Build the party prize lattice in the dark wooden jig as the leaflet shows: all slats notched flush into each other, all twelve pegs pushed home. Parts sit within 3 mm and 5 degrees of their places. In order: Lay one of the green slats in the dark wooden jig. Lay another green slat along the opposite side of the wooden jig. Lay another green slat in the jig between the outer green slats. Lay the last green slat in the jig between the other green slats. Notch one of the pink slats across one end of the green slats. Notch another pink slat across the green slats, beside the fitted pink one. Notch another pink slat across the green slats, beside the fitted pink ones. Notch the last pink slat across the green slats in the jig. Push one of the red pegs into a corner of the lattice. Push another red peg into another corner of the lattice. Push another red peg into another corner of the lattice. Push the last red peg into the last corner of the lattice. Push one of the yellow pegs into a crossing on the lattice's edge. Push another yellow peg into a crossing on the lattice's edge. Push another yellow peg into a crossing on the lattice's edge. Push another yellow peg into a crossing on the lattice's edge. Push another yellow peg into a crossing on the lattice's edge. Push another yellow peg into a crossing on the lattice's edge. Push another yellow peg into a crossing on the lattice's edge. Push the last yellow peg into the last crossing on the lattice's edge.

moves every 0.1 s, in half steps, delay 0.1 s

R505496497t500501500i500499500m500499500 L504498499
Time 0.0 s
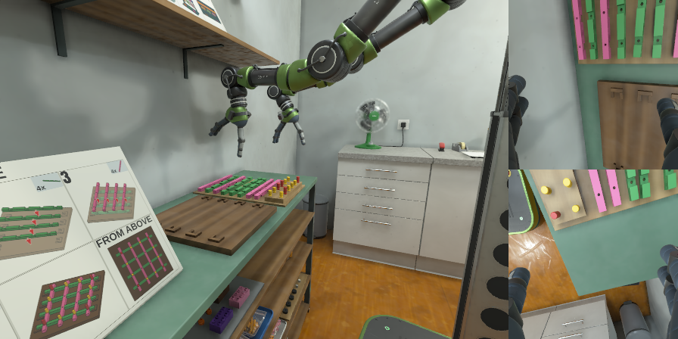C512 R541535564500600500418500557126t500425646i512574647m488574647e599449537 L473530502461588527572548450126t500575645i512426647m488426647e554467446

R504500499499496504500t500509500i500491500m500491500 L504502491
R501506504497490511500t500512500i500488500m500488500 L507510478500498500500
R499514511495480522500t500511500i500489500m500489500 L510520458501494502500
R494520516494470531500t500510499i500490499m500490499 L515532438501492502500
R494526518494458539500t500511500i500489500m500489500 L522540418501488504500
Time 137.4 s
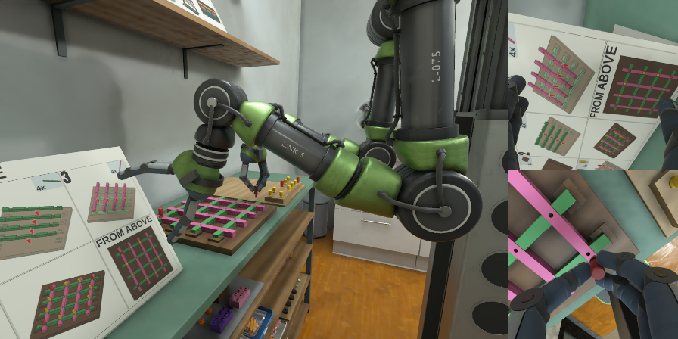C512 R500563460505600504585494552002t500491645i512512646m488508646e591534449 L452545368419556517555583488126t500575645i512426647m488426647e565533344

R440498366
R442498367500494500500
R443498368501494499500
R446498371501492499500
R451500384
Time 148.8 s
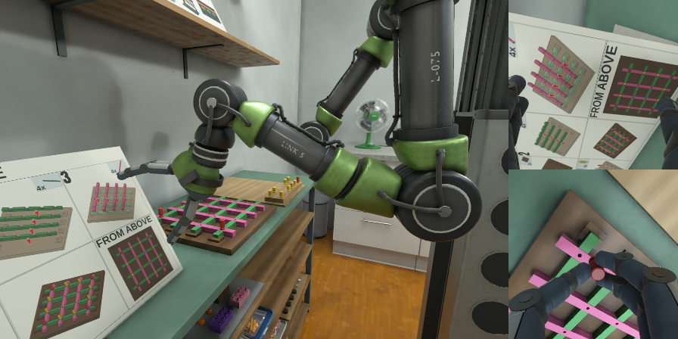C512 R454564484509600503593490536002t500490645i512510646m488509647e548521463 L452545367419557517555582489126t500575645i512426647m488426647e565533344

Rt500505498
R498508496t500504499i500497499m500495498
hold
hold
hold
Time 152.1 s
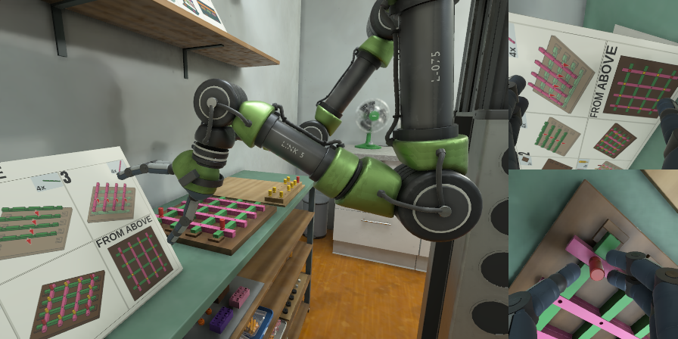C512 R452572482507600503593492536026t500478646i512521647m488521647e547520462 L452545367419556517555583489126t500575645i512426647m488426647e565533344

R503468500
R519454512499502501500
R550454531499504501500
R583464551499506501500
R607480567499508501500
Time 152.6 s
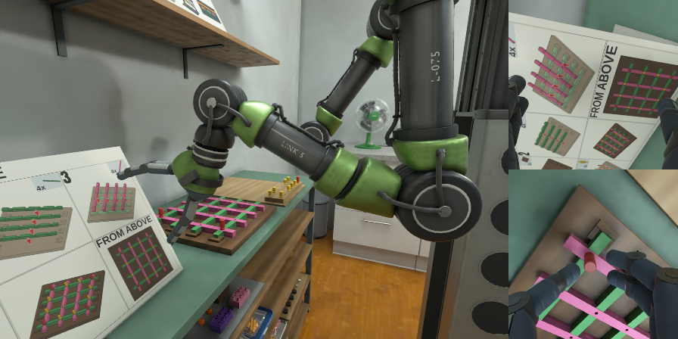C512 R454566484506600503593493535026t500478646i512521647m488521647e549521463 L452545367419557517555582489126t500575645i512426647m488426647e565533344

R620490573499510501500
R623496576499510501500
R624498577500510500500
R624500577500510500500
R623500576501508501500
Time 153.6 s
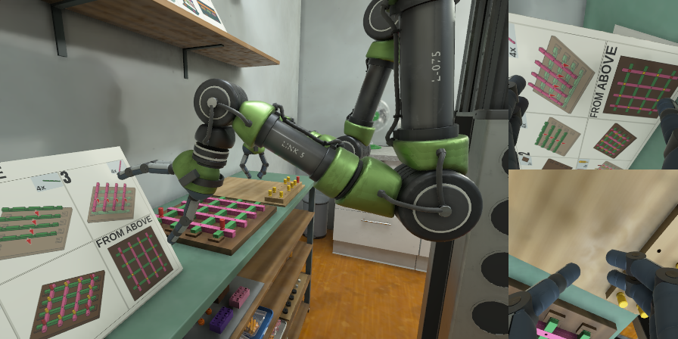C512 R503564515503600500597497523026t500478646i512521647m488521647e579532462 L452545368419556517555583488126t500575645i512426647m488426647e565533344

R623498576501510501500
R624498574501510501500
R624498574500510503500
R623500576499508501500
R614500570500508500500
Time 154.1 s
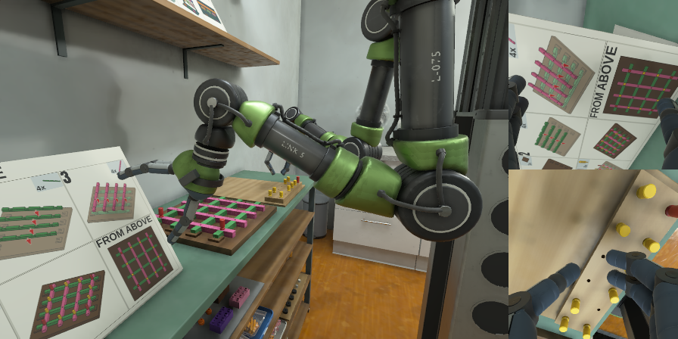C512 R528564531501600500599499515026t500478646i512521647m488521647e586533462 L452545368419556517555583488126t500575645i512426647m488426647e565533344

R602502563500508500500
R580508548
R554518533500504500500
R531520517
hold
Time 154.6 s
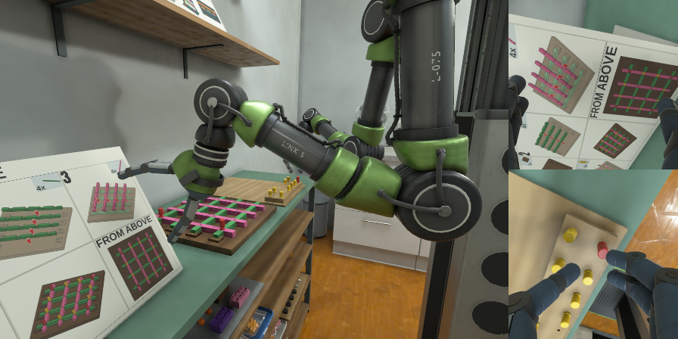C512 R548565543500600500599501511026t500478646i512521647m488521647e589533466 L452545368419556517555583488126t500575645i512426647m488426647e565533344

hold
hold
hold
R503516497t500506500i500495500m500494500
R503530497
R503538497i500495500m500494500
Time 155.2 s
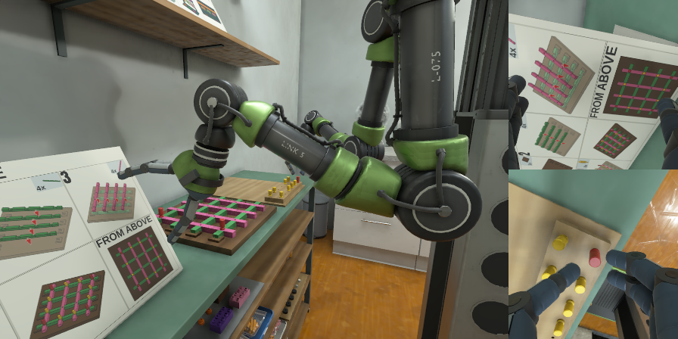C512 R549568544500600500599500510024t500479646i512521647m488520647e589533466 L452545368419556517555583488126t500575645i512426647m488426647e565533344

R501534499t500506500i500495500m500494500
R501522499t500506500i500495500m500494500
Rt500506500i500495500m500494500
Rt500506500i500495500m500494500
R500498497t500501500i500495500m500497500
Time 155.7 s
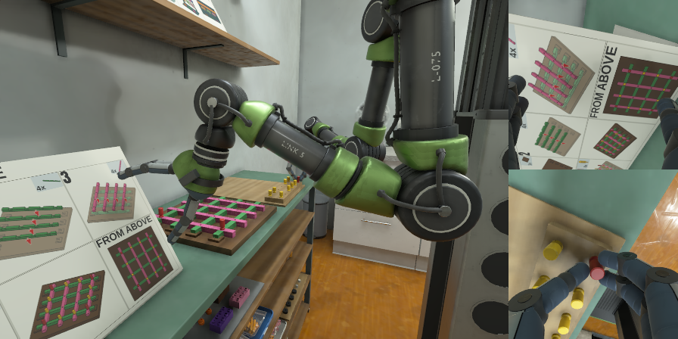C512 R549574544500600500599500510007t500488646i512513647m488511647e590533465 L452545368419556517555583488126t500575645i512426647m488426647e565533344

R501482499t500502499i500499500m500498499
R500464494t500505497i500497498m500495497
R489442479t500509496i500495498m500493497
R475434456501500499500t500509496i500494497
R458450424500498497500
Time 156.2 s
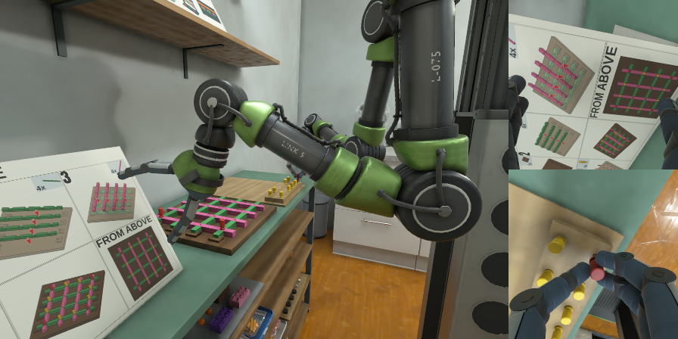C512 R549569544500600500599500510003t500490645i512511647m488509647e590533465 L452545368419556517555583488126t500575645i512426647m488426647e565533344

R442470400501496496500
R433488383
R428496379500496497500
R430498378500496497500
R430500378500496497500
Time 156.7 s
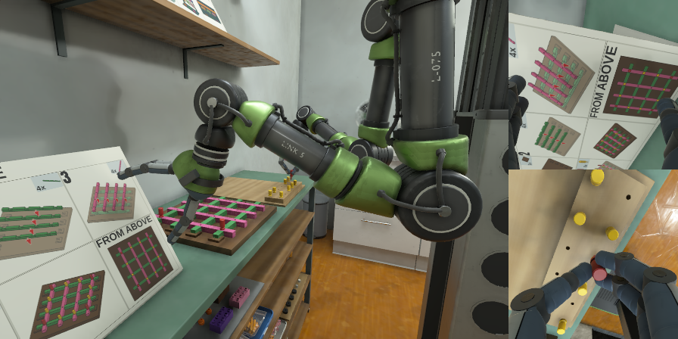C512 R537563524503600501599497512001t500491645i512511646m488508646e591534454 L452545368419556517555583488126t500575645i512426647m488426647e565533344

R430498378500496497500
R428498376
R428498376500496497500
R428500376
R428500376500496497500
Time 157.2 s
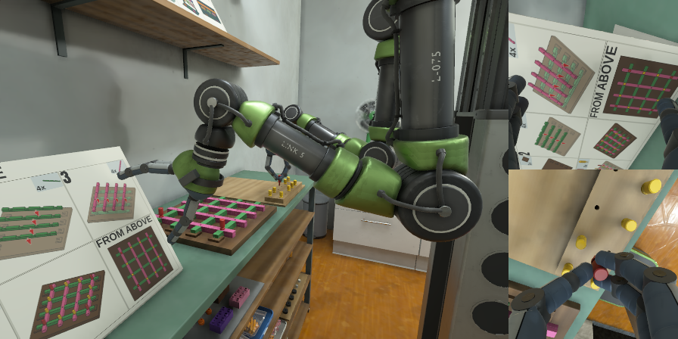C512 R522563499506600501599494515000t500493644i512511646m488506646e596534446 L452545368419556517555583488126t500575645i512426647m488426647e565533344

R430500378
R430498381500496497500
R432498385
R439500394499496499500
R449504411499498499500
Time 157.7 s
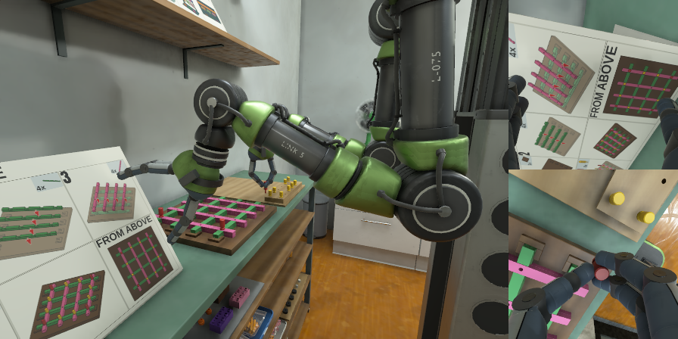C512 R507563474509600502598491517000t500493644i512511646m488505645e596534447 L452545368419556517555583488126t500575645i512426647m488426647e565533344

R465514437
R481520461
R492518482t500503499i500496498
Rt500502500i500496499m500499500
hold
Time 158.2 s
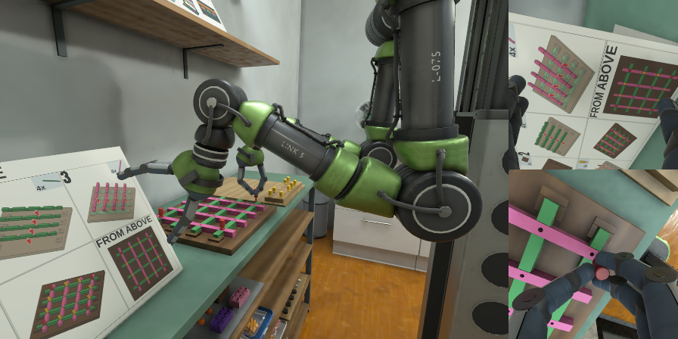C512 R500566461510600502598490518000t500494644i512511646m488505645e592534448 L452545367419556517555583489126t500575645i512426647m488426647e565533344

hold
Rt500503499
hold
R500500500501500501500
R499504499506500503500
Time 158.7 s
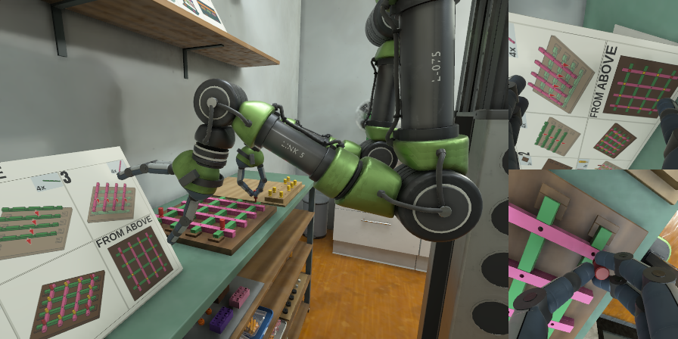C512 R499566461509600502598491518000t500493645i512510646m488505646e593534448 L452545367419556517555583489126t500575645i512426647m488426647e565533344

R496506496509500502500
R497506497509500502500t500503499i500496499m500498499
R498504496
R501504499
R501504499i500495498
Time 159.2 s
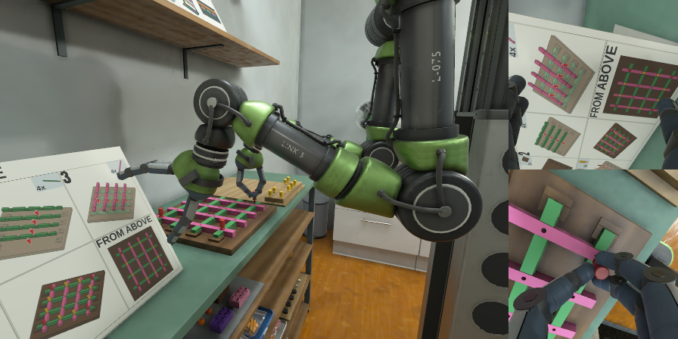C512 R498567461508599506598491518000t500493645i512511647m488505646e593534448 L452545367419556517555583489126t500575645i512426647m488426647e565533344

R503506500
R503506500
R503508500
R501510499
R501514499t500504498i500494498m500498499
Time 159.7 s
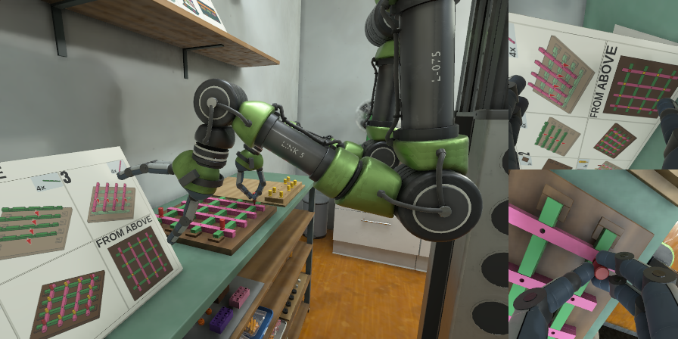C512 R499569461508599506598491518000t500493645i512512647m488505646e594534448 L452545368419556517555583489126t500575645i512426647m488426647e565533344

R501514499t500505498
R503514500
R503514500
hold
R500504500
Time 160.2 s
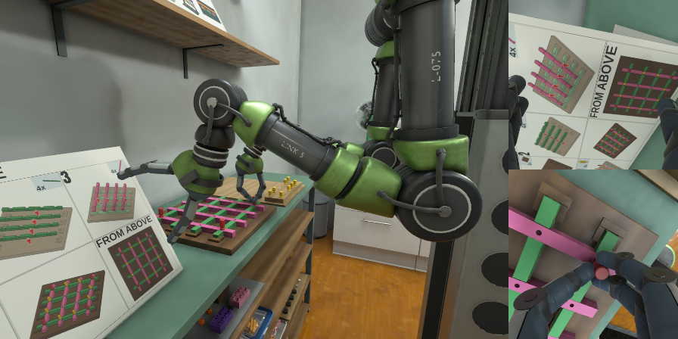C512 R499572461508599506598491518000t500494645i512512647m488505645e595534448 L452545368419556517555583488126t500575645i512426647m488426647e565533344

Ri500493497
Rt500506498m500497499
Ri500492497
hold
Rt500504498i500493498m500498499
Rt500498499i500499499m500504500
Rt500489500i500506499m500512501
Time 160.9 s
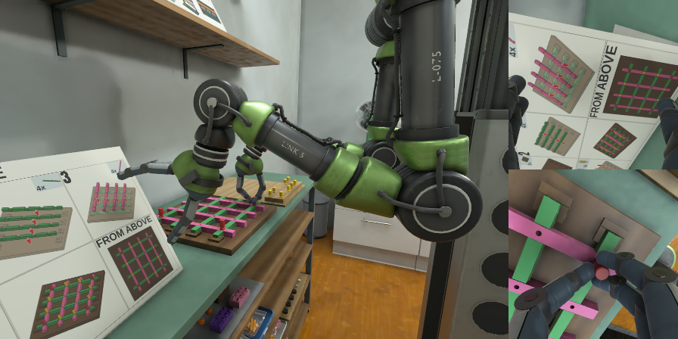C512 R498572461508599506598491518000t500494645i512512647m488505645e594534448 L452545367419556517555583489126t500575645i512426647m488426647e565533344

Rt500485501i500509499m500516501
Rt500486501i500509500m500517502
Rt500492501i500507500m500517502
Rm500517503
Ri500504500m500517503
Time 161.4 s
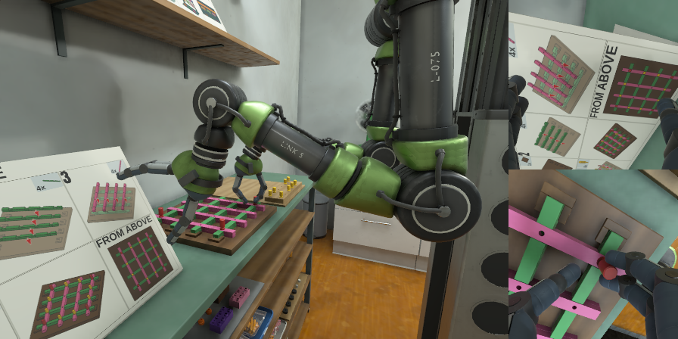C512 R498572461508600506598491518022t500478645i512521646m488514644e594534448 L452545367419557517555582489126t500575645i512426647m488426647e565533344

R506492500
R503476500i500499500m500499500
R506464511499498501500i500498501m500494500
R518464537497494503500
R536474567496490504500i500498500
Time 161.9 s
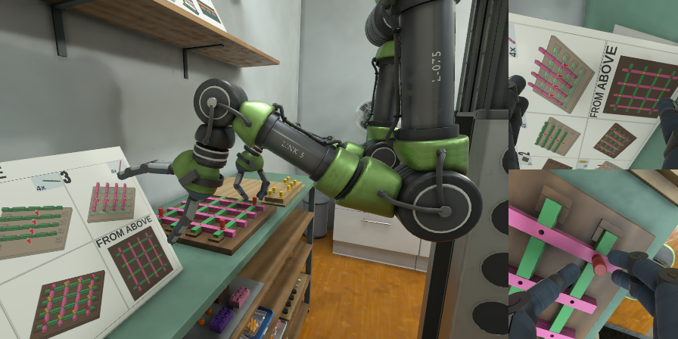C512 R499569462507600506598492518028t500478646i512523647m488524647e594534448 L452545368419556517555583489126t500575645i512426647m488426647e565533344

R550484591495486506500m500498500
R557492605495484506500
R557496607495484506500
R554500602495486506500
R547500591495486506500
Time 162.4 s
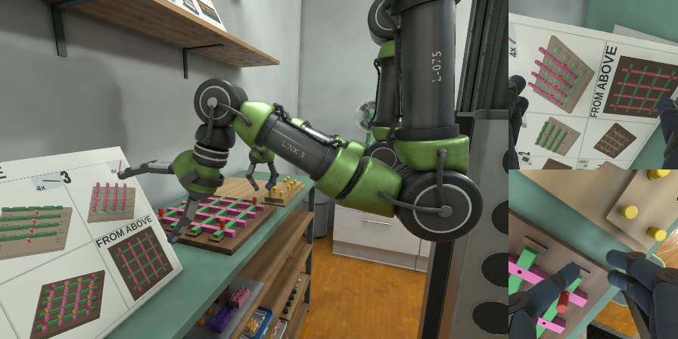C512 R509566481503600502596497528026t500478646i512521647m488521647e597534447 L452545368419556517555583488126t500575645i512426647m488426647e565533344

R539504573496488504500
R528512549
R517516529
hold
hold
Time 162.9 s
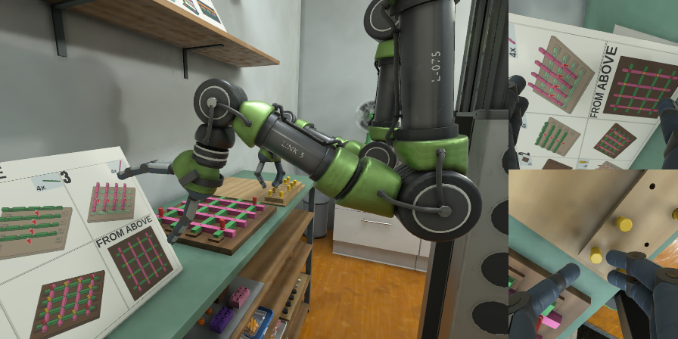C512 R515568493500600500594500534026t500478646i512521646m488521647e596534447 L452545368419556517555583488126t500575645i512426647m488426647e565533344

hold
hold
R503514500t500505500i500495500m500494500
R501528501
R503534500t500505500m500494500
R501530499t500505500i500495500m500494500
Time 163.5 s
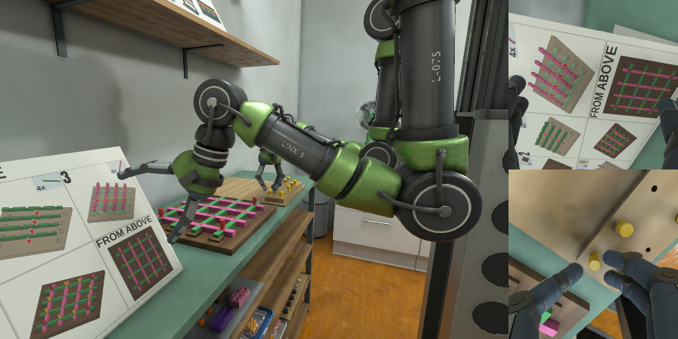C512 R515571494500600500594500534018t500482646i512517647m488517647e596534446 L452545368419556517555583488126t500575645i512426647m488426647e565533344

R501520499t500505500i500495500m500494500
R501510499t500505500i500495500m500494500
Rt500505500i500495500m500494500
R501498499t500505500i500495500m500494500
R501482499t500500499i500495500m500499500
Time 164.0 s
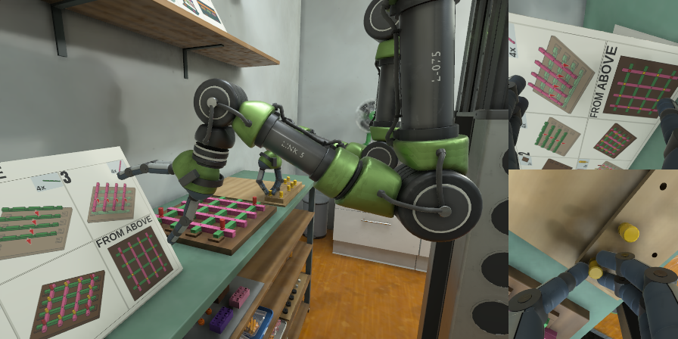C512 R515575494500600500594500534006t500488646i512511647m488510647e597534446 L452545368419556517555583488126t500575645i512426647m488426647e565533344

R500464497t500503499i500499500m500497499
R485444484500498500500t500506497i500497498m500495497
R467438465t500508498i500497498
R440452441501498499500i500496498
R419472419501496499500t500506498i500495498
